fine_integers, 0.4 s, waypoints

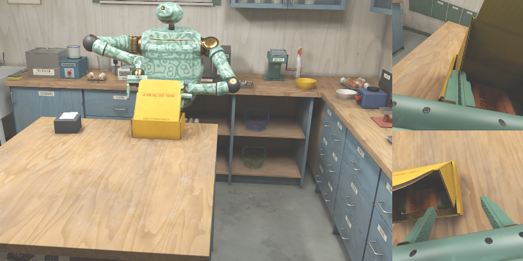R 452 -145 180, 61 3 -79, 4 -100 -1, 81. L 477 98 135, 97 2 -26, 4 -100 5, 2. Base. Camera 2509 286 764, -94 -5 -35, -6 100 2
45219,-14480,17967,-29546,-523,-9990,8055,47680,9779,13455,24726,963,19042,177,0,0,0

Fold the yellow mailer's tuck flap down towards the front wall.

46172,-18915,22567,-29055,-9331,-6764,8043,47690,9729,13493,24680,975,19216,24,-2,13,2
